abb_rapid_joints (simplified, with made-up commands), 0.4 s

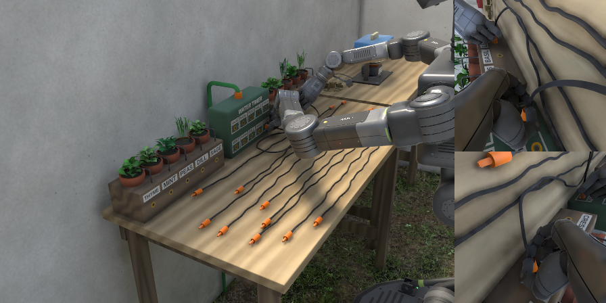R joints 94 54 -104 68 120 -41 -113, 647 -372 833, 66 -20 -72, -5 95 -32, 0, tips 21 36 105, 21 54 107, 6 44 67, -10 40 59, -21 40 54. L joints 76 5 -77 63 57 -41 -47, 647 -105 826, 67 5 -74, 2 100 9, 0, tips 19 -37 104, 19 -53 106, 7 -44 65, -9 -41 57, -21 -40 52. Torso joints 227. Base. Camera -142 1270 1524, 53 -73 -44, -82 -56 -6
T_ROB_R: MoveAbsJ [94.1,53.6,-104.0,67.8,119.8,-41.2,-113.1], v10, fine, tool0;
T_ROB_R: g_MoveTo 0.0;
T_ROB_R: Set_thumb [20.7,36.2,105.1];
T_ROB_R: Set_index [20.9,54.2,107.0];
T_ROB_R: Set_middle [6.4,43.7,66.6];
T_ROB_R: Set_ring [-9.8,39.9,58.8];
T_ROB_R: Set_little [-21.3,39.7,53.7];
T_ROB_L: MoveAbsJ [75.9,4.8,-77.2,63.1,57.5,-41.4,-47.1], v10, fine, tool0;
T_ROB_L: g_MoveTo 0.0;
T_ROB_L: Set_thumb [18.9,-36.5,103.7];
T_ROB_L: Set_index [19.3,-52.6,105.7];
T_ROB_L: Set_middle [6.6,-43.5,64.8];
T_ROB_L: Set_ring [-9.5,-40.9,57.3];
T_ROB_L: Set_little [-21.2,-40.4,51.8];
Set_torso [227.2];
Set_base [0.0,0.0,0.0];

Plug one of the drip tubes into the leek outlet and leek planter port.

T_ROB_R: MoveAbsJ [94.7,53.1,-105.3,67.4,120.9,-40.1,-113.8], v20, fine, tool0;
T_ROB_R: Set_thumb [17.8,38.2,104.0];
T_ROB_R: Set_index [19.9,52.1,104.9];
T_ROB_R: Set_middle [6.4,43.8,67.6];
T_ROB_R: Set_ring [-9.8,40.7,59.8];
T_ROB_R: Set_little [-20.7,39.9,54.6];
T_ROB_L: MoveAbsJ [76.1,4.7,-77.0,62.3,57.5,-41.2,-47.4], v30, fine, tool0;
T_ROB_L: Set_thumb [17.9,-37.6,104.6];
T_ROB_L: Set_index [19.3,-53.6,105.6];
T_ROB_L: Set_middle [6.6,-43.4,67.7];
T_ROB_L: Set_ring [-10.1,-40.7,58.3];
T_ROB_L: Set_little [-21.7,-41.4,53.8];
Set_base [0.5,0.0,0.1];
